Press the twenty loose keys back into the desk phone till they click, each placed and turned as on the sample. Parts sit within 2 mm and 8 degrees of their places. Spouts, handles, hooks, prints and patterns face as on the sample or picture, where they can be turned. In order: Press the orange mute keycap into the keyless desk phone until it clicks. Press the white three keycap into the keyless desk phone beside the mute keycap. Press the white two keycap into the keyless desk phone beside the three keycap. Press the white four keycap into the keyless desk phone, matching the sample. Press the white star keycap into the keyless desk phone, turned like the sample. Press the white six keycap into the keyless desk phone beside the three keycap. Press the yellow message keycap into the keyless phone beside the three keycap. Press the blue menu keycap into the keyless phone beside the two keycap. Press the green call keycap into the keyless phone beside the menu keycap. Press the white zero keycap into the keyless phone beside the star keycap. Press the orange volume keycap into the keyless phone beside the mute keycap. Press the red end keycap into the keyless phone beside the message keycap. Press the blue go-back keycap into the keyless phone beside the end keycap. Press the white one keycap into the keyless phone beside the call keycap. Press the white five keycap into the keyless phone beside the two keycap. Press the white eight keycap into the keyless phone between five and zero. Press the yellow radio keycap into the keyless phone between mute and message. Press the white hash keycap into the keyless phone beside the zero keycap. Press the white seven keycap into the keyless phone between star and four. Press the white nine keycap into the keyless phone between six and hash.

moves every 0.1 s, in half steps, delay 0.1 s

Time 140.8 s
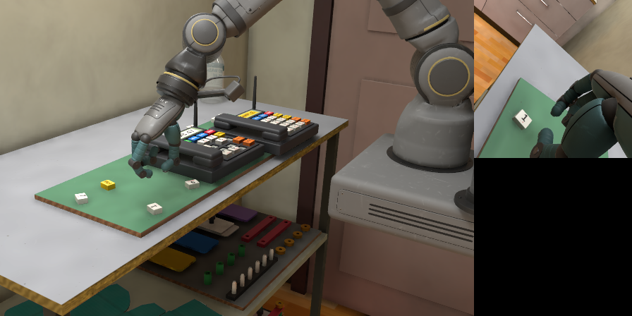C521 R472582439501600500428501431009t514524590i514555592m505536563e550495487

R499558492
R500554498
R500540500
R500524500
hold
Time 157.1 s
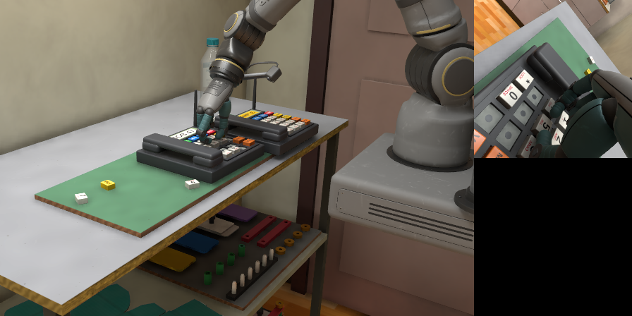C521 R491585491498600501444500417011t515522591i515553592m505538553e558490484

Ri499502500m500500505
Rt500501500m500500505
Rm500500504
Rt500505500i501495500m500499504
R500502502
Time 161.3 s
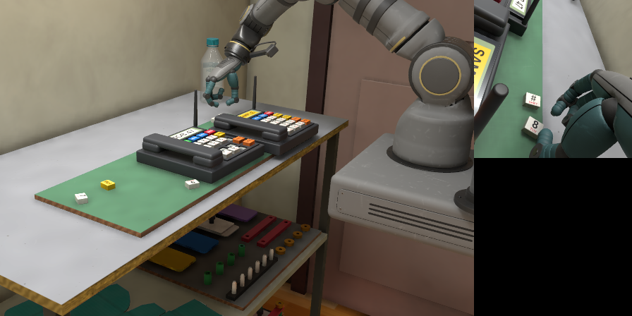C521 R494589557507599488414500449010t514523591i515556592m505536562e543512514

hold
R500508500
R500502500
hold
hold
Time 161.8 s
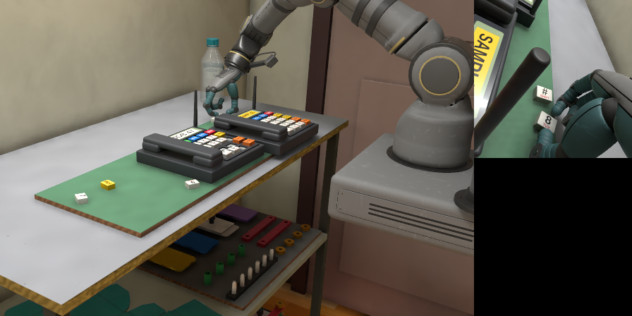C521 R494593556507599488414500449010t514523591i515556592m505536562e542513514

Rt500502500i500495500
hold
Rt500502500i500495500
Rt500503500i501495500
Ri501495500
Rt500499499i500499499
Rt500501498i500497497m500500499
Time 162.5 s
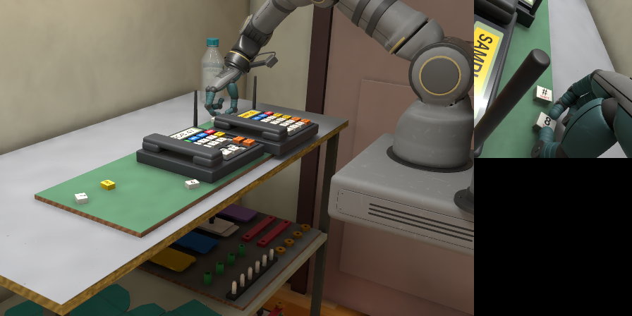C521 R494593556507599488414500449005t515526591i515550592m505536562e542513514

Rt501504497i501495496m500500497
R500496504i501496498
R499486508t500506498i501494498m500500497
R499468510m500500497e500496496
R500446506t500506498
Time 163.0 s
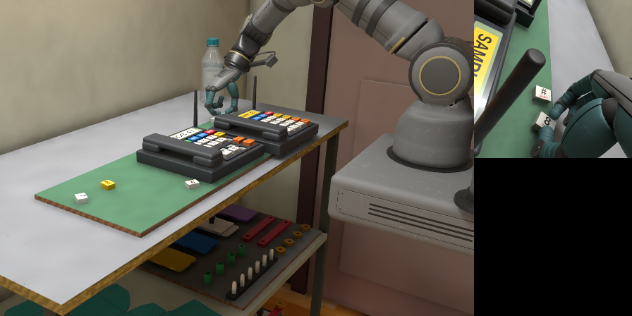C521 R494593557507599488414500449005t515526590i515550591m506536559e542513515

R500428502i501493497m500500497
R500416502
R500412502
R500414500m500500498
R502430494500502498500
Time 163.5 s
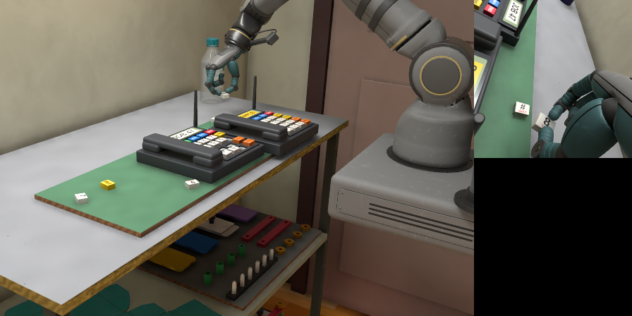C521 R494579557507599488414500449005t515526590i515549592m506536555e544508512

R501452484500506500500
R501474458500518500500m500501499
R503488420500536500500e535434419
R506494384500554500500e563414391
R508496360500566500500
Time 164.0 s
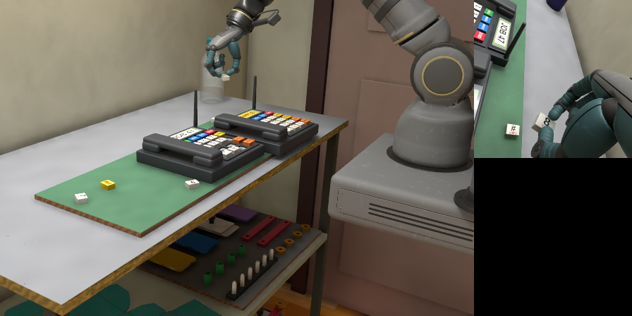C521 R494570552506599488410500457005t515526590i515549592m506537553e549500506

R511500348498574500500
R511504342498578498500
R512510354498570498500
R508512380498558500500
R504514406500546502500
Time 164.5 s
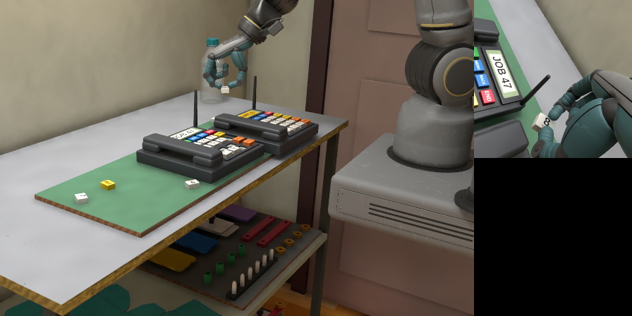C521 R496570522501599487400501505005t515526590i515549592m506537553e575484488

R500516422500540502500
R500516428500536502500
R499518436500532504500
R499520440500530504500
R499524444498528502500
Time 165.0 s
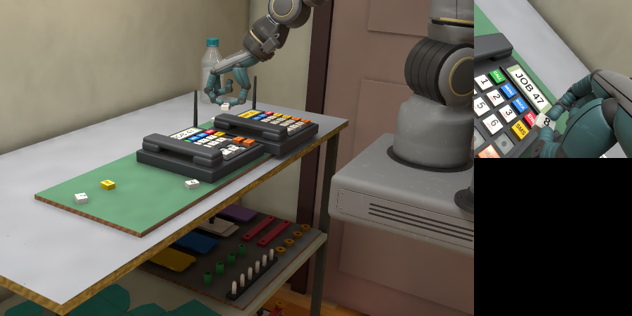C521 R497573505496599487406501534005t515526590i515549592m506537553e586482490

R501528444498528500500
R501530444498526500500
R500536446500526502500
R500546448500526502500
R499544460500520502500
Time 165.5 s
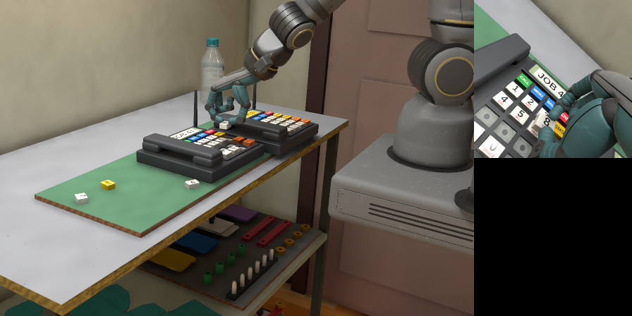C521 R497579494494599488414501551005t515526590i515549592m506537553e584482486

R498534476
R499520490500506502500
hold
hold
hold
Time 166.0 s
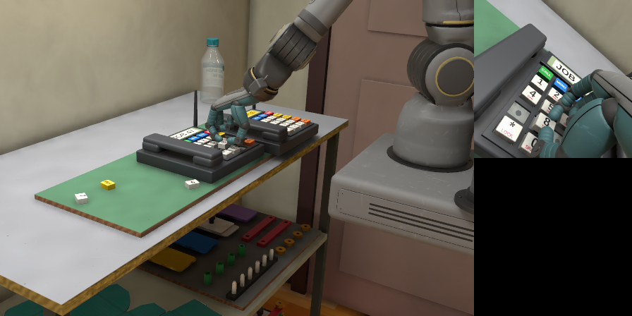C521 R497586488492599489419500558005t515526590i515549592m506537553e578483485

hold
R498500504500504500500
R496500504500506500500
R496504502t500506498i501493495m500500499
R498506502
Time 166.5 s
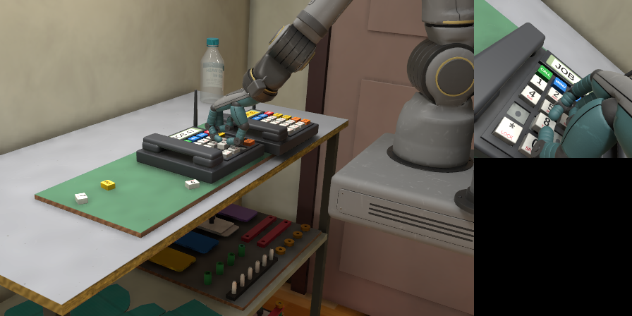C521 R497586489492599489420500560005t515526590i515549592m506537553e577483485

hold
hold
hold
hold
hold
R500498502t500505498i501495498
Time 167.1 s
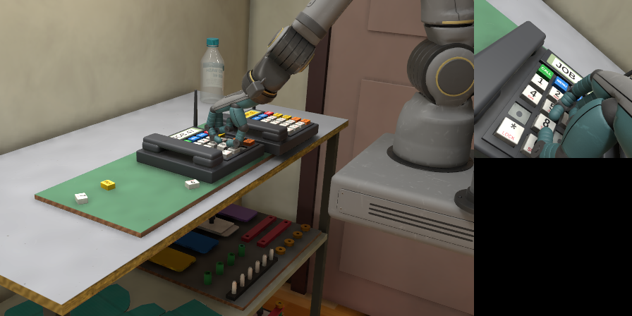C521 R496587489492599489420500560005t515525591i515548591m506537552e576483485

R500496502t500502499i500498499
R498492500511500491500t500499500i500501500
R498490496521500484500t500498500i500502500
R499492494521500484500
Rt500499500i499503500m500499503
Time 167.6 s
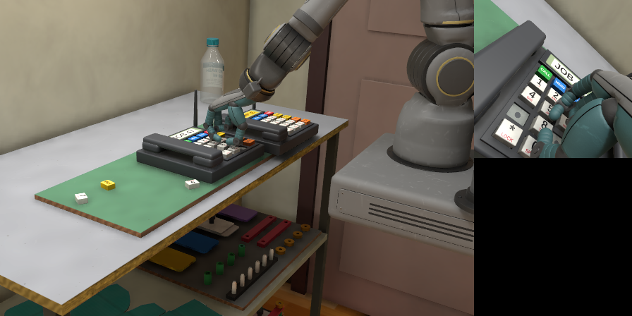C521 R496585488496600496420500560007t515524591i515550591m506537552e576483485

Rt500502500i499503500m500499506
Rm500498506
R500500502500500498500m500500505
Rm500501504
Rm500501504
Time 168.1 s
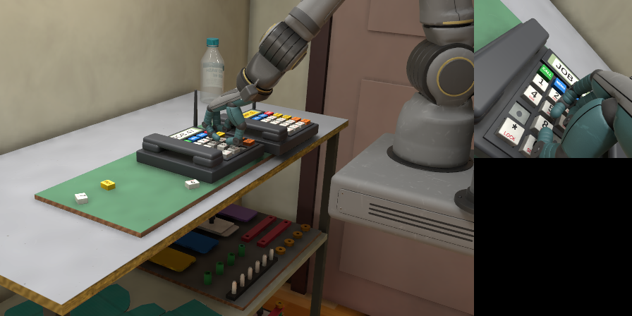C521 R496585488500600500420500561007t515525591i515553591m506536559e575484484

hold
hold
R500500502t500504499i501495500
R500504500
R500506500
R502510500t500503500i500495500
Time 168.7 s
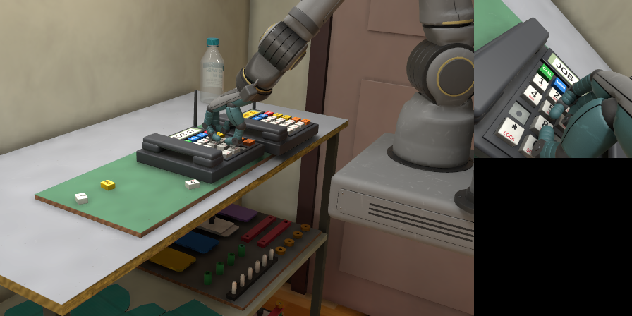C521 R496585488500600500420500561003t515528590i515550592m506537562e574484484

R502514502i500495500
R500518502t500502500
R500522502t500503501i500497501
R500526500t500502501
Rt500502502
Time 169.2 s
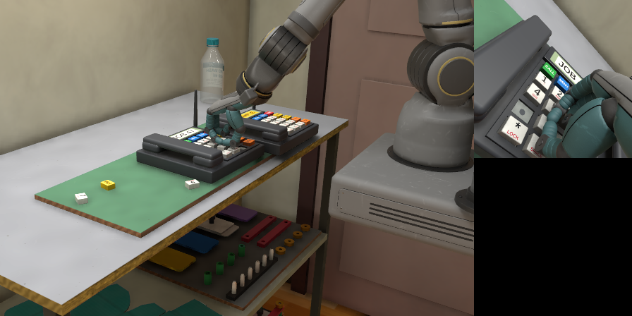C521 R496587488500600500420500561000t514532589i516542590m506537562e573484484

hold
hold
hold
R502502502t500496502i498508502
R502482500t500489503i498516502
R494466498t500485503i497520502
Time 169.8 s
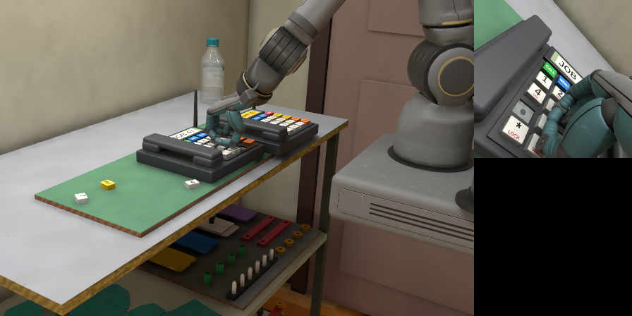C521 R496587488500600500420500561000t514532589i516544589m506537562e573484484

R483454489t500485503i498518501
R458462472500502500500t500495499i500504500
R432476454500504500500t500501499i500497500
R407488436500506500500
R392496425t500503499i500497500
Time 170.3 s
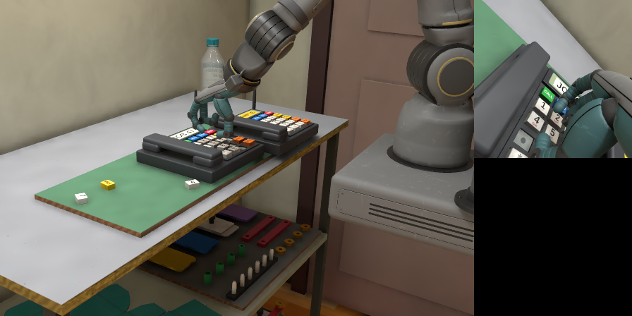C521 R489580483500600500421500562016t514519591i514560592m506537562e573484483

R386498420500506500500
R384500418500506502500t500501500i500499500e397556479
R382500418500506502500
R384502418498506502500
R394504425
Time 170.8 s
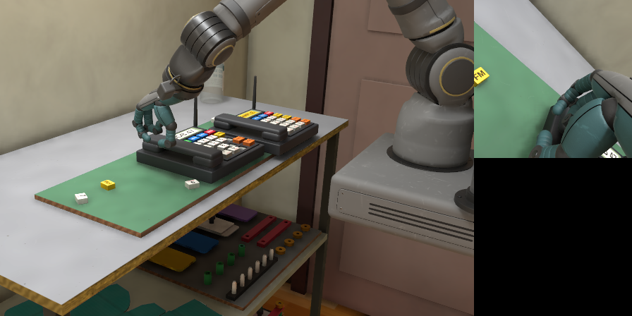C521 R466580467501600501424500565013t514522591i514557592m506537562e553493479

R411510438498504502500
R437526457
R464544477500502502500
R483556491
R494558498
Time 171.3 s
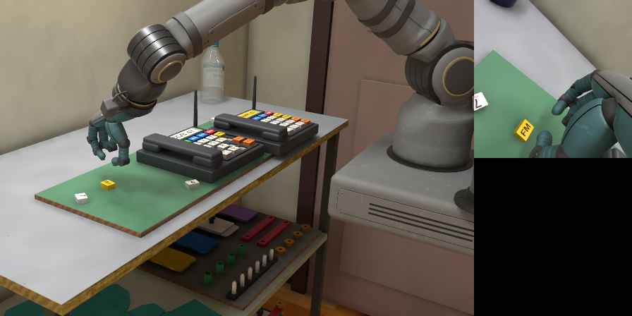C521 R451585456501600500426501567013t514522591i514557592m506537562e539508473

R498546500
R500532502
R500516502
R500508502
hold
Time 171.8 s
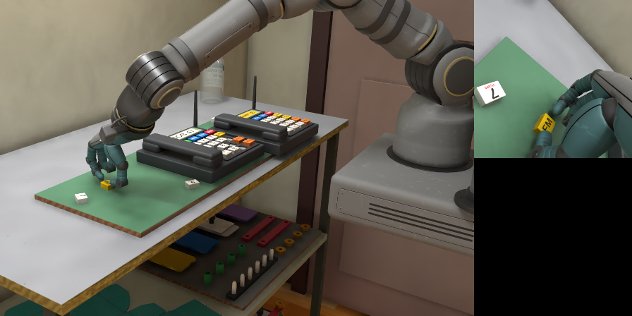C521 R451593456500600500426500567013t514522591i514557592m506537562e536512472

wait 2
Rt500502500i500497500
Rt500504500i500495500
Ri501495500
Rt501503500i501495500
Rt500498500i500499500
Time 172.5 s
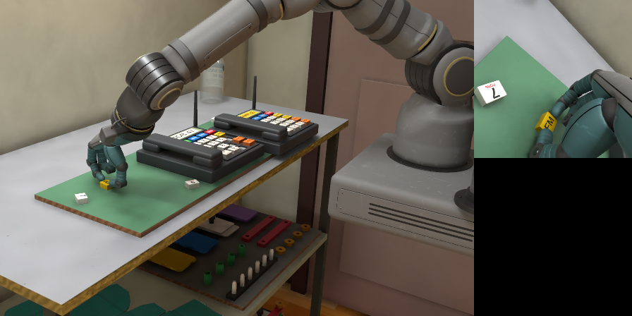C521 R451593456500600500426500567008t514524591i515554592m506537562e536512472

Rt500500499i500498499m500500499
R502498502t500502498i500497498m500500497
R507492507500506500500
R519480518500514500500t501504499i501496499m500500497
R541458540500534500500t501504499m500500497
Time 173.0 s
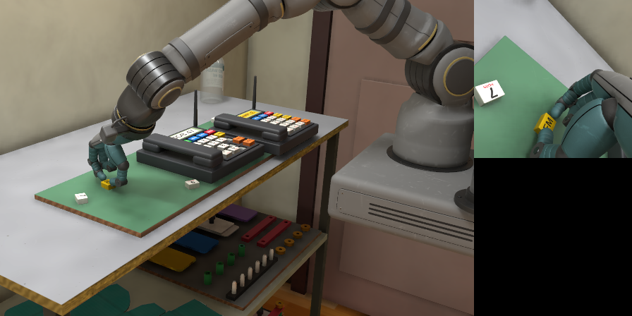C521 R451592456500600500427500568008t514524590i515552591m506537560e536512472

R567438564500554500500t500505498i501495498
R589426586500574500500t500506497i501494497m500500497
R604426597500588498500
R612444606500594498500
R616464608500596498500t501507497i501493497m500500498
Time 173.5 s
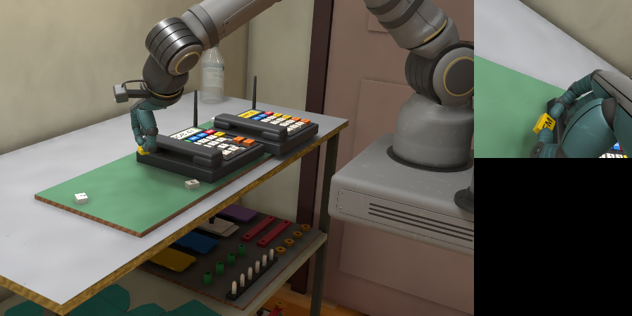C521 R466580470499600499462500592007t515524591i515552592m506537556e544502474

R617482608500598498500
R617494608500598498500
R616506608500596498500t500507497m500501498
R608518599500590498500
R590532582502574498500
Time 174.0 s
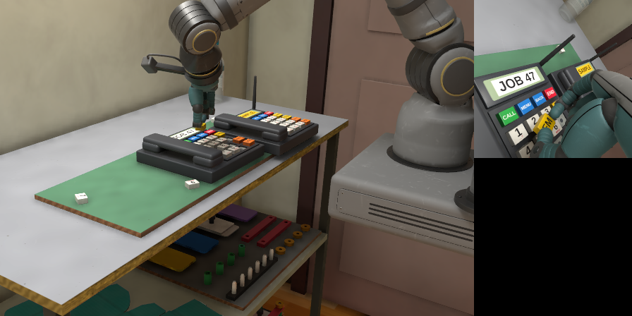C521 R489578492499600499527501596008t515524591i515552592m506537554e552494479

R565542560500554498500
R539538535500532498500
R518530520
hold
hold
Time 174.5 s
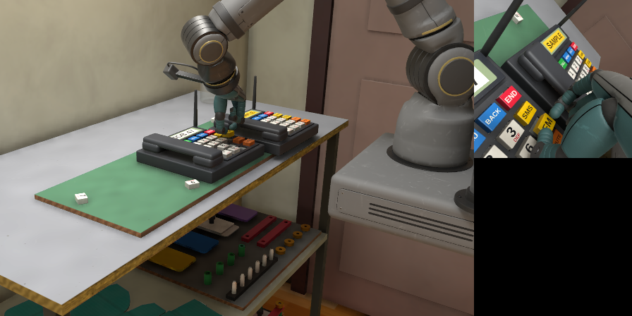C521 R499585501500600500554501584008t515524591i515552592m506538553e552493483

hold
hold
R502500502500498500500
R502502502500496500500e499500508
R502506502
R500508502
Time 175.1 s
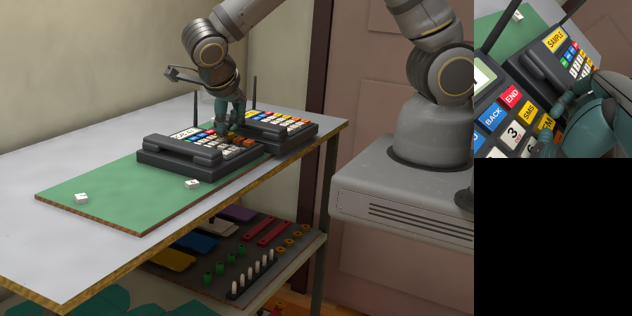C521 R499586502500600500554500584008t515524591i515552592m506538553e552494483

hold
hold
hold
R500500502t500503499i500496499
R500498502t500501500i500499500
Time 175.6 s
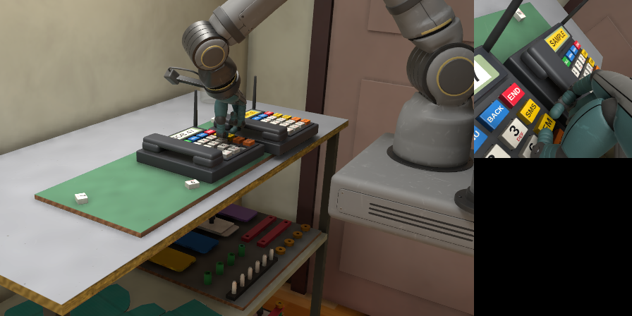C521 R499586502500600500553500585008t514524591i515552592m506538553e551494484

R500494500t500499500i500501500
R500492500t500498500i500502500
R500492500t500498500
Rt500499500i500503500m500499503
Rt500501500m500499506
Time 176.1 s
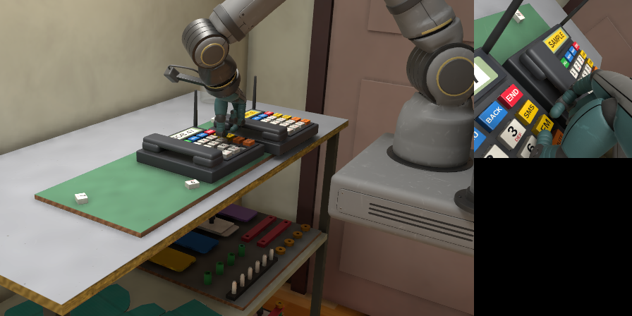C521 R499585502500600500553500585011t514522591i515553592m506538553e552494484

Rm500499507
hold
Rm500500504
Rt500505500i500494500
R502502500
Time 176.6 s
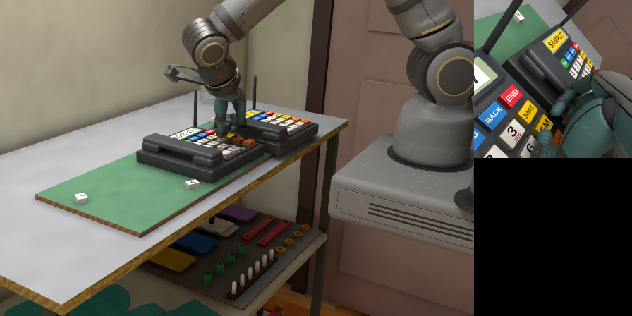C521 R499585501500600500553500585010t514523591i515555592m506536561e552494484

R502504500
R500508502i501494499
R500512502i501494499
R500516502t501501500
R500520500t500503500i500496500
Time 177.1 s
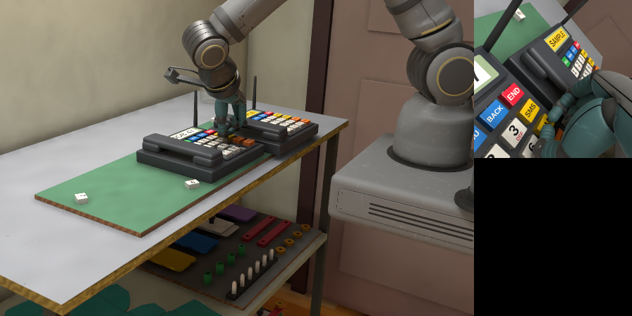C521 R499586501500600500553500585000t514529590i516545591m506536562e552494484

R500524500i500498501
R500526500t500502501
Rt500503501
hold
hold
R498502498t500493502i498512503
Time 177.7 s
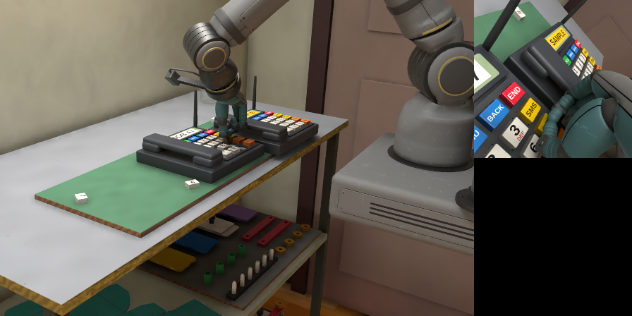C521 R500587502499600500553500585000t514532589i516543589m506536562e551494483

R498482498t500487503i497519502
R498466504498494498500t500484503i497521502
R497454516498486496500i498517501
R495460540497466494500t500498499i500502500
R491476563497444492500t500503499i501495500
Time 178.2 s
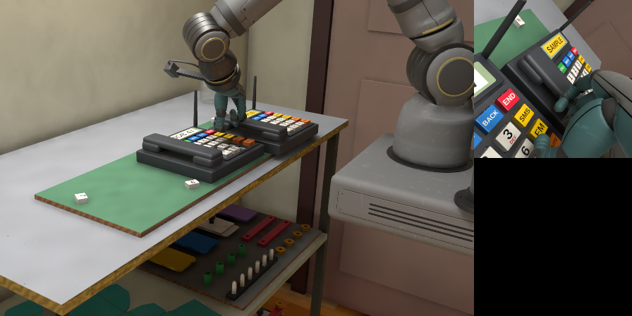C521 R499582502501600499549500587020t514518592i513564591m506537562e553493484

R487488583497426488500
R486496595497414486500
R484498601499408484500
R483500603501404482500
R484500601503402482500
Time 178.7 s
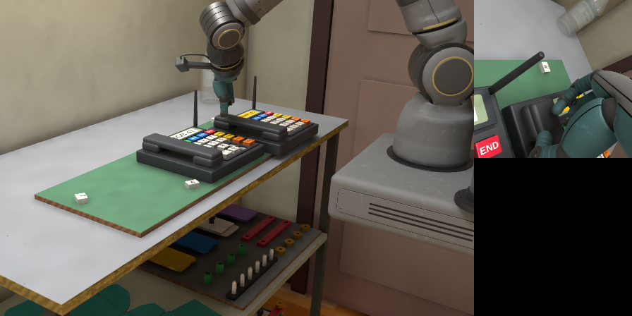C521 R496580519510599500498500600013t514521591i515558591m506537562e559489488

R484498601505402484500
R486498601507404485500
R486500599509406487500
R486504591511414489500
R490510577511424491500
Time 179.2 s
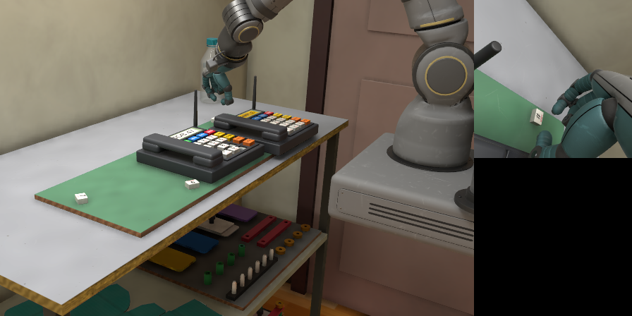C521 R493580540517598514436500577013t514521591i515558591m506537562e564488493

R494526554506446495500
R497542532504468496500
R499556516
R500560506
R500550502
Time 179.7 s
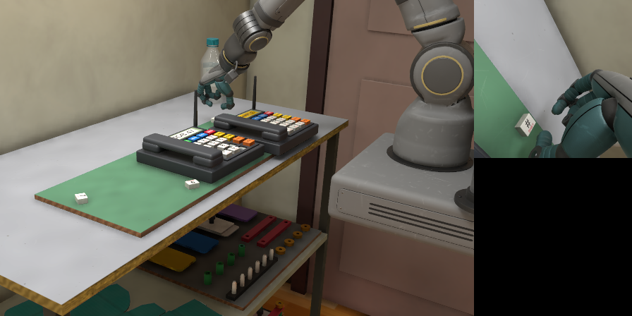C521 R492587549515596523416500555013t514521591i515558591m506537562e561489498

R500532500
R500516500
hold
hold
R500500502
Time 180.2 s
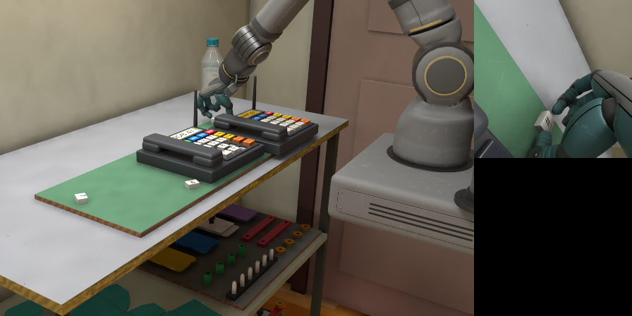C521 R492593549515596523416500554013t514521591i515558591m506537562e556492497

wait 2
Rt500502500i500495500
hold
Rt500502500i500495500
Rt500503500i500495500
Ri500495500
Rt500499500i500499500
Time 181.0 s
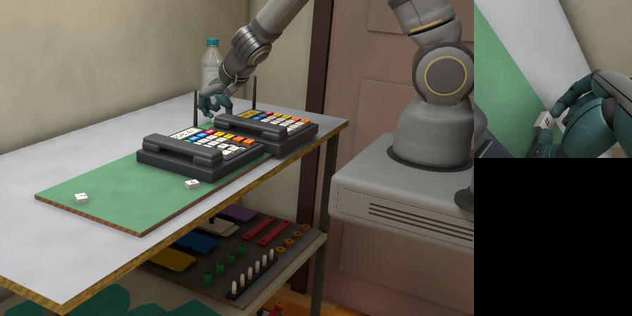C521 R492593549515596523416500554008t514524591i515552592m506537562e556492497

Rt500501498i500497498
Rt501503498i501497498m500500498
R500496500t501505498i501496498m500500497
R500488498i501495498
R501470488500508500500t501505498m500500497
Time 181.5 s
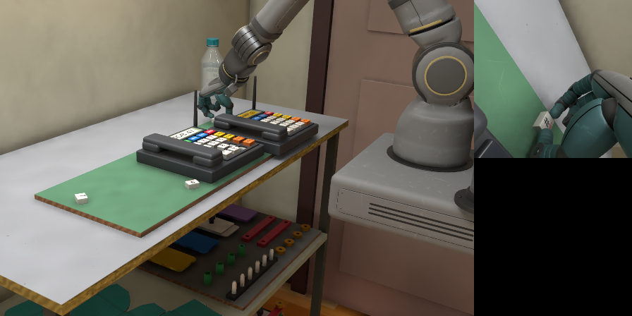C521 R492593549515596523416500554008t514524590i515552592m506537560e556492497

R506448470500524502500t501506497i501494497m500500497
R513430445500544500500t500507497i501493497
R519422415500566500500
R525430394500582498500t500506498m500500497
R528448380500592498500
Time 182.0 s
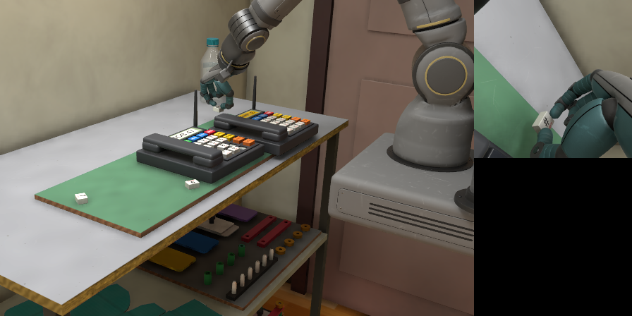C521 R493583542519596520429499570007t514524591i515552592m506537556e563488494

R528468374498596498500
R531482372500598500500t501507497m500501498
R530492374500600498500
R530498374500600498500
R530508376500598498500
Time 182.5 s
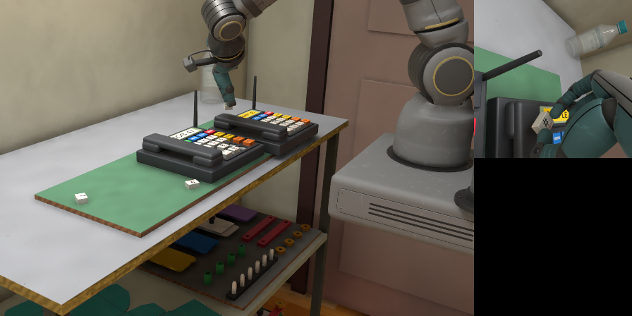C521 R499575517526596504486500599008t515524591i515551592m506537553e560489487

R528520380500596498500
R525534396500584498500
R519548419498564498500
R514548447498542498500
R508538473498524500500t500506497i501494497
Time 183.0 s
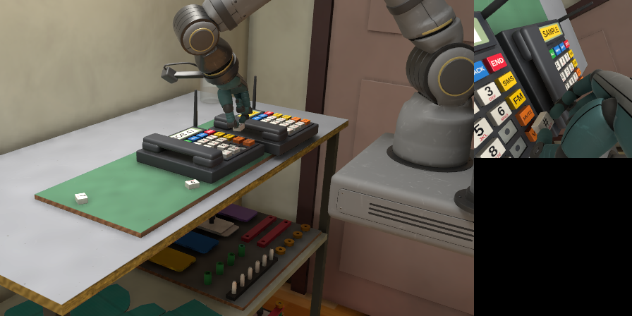C521 R505580494524596488546500589008t515524591i515551592m506538553e551494482

R505524490t500504498i501496498
R500512498500504500500t500503498m500500502
hold
Rm500499503
hold
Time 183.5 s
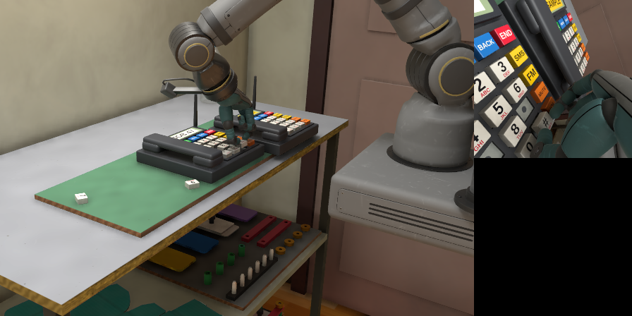C521 R506585490523596485555500584008t515524591i515551592m506538554e548497481

hold
R502500502500498500500
R502502502500496500500
R502504502500494500500
R502504502
R502504502
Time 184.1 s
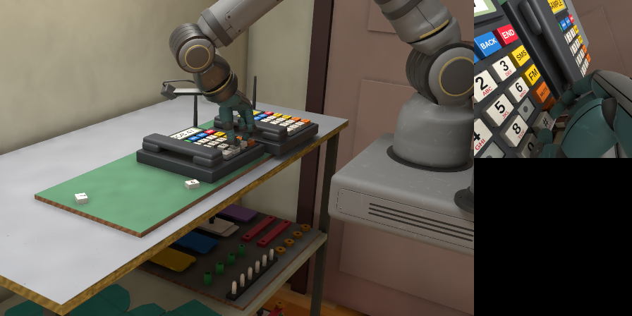C521 R506586490524596486553500585008t515524591i515551592m506537556e548497481

hold
hold
R500498502i500497499
R500496502500500502500t500501500i500499500
R500494500507500513500t500499500i500501500
